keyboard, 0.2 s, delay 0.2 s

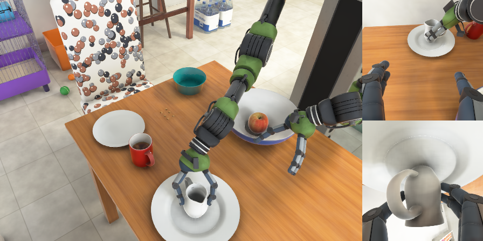R 54 778 463, 4 75 -66, 100 0 6, 63, tips 0 -40 145, 12 42 147, -12 38 146. L 292 689 567, -61 67 -43, -51 9 86, 126, tips 0 75 145, 12 -74 147, -12 -74 147. Camera 840, 1 70 72, 100 -1 0

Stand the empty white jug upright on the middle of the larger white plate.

R> f1 z8 thumb 0 -3 0 index 0 3 0 middle 0 3 0
